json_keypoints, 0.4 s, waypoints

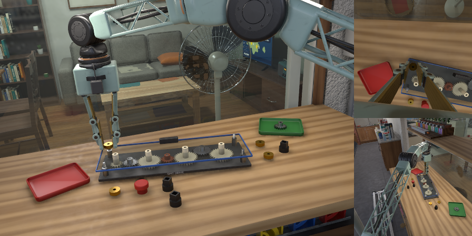R 741 784 72, 0 0 -100, -10 -99 0, 27. Base. Camera -227 786 495, 91 -22 -36, -26 -96 -7
{"arm": {"points": [741.1, 783.6, 192.1, 743.4, 807.2, 72.1, 738.6, 760.1, 72.1]}, "base": [0.0, 0.0, 0.000]}

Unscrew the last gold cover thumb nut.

{"arm": {"points": [741.6, 783.7, 192.1, 735.9, 792.0, 72.1, 746.8, 775.2, 72.1]}, "base": [-0.1, 0.1, 0.000]}
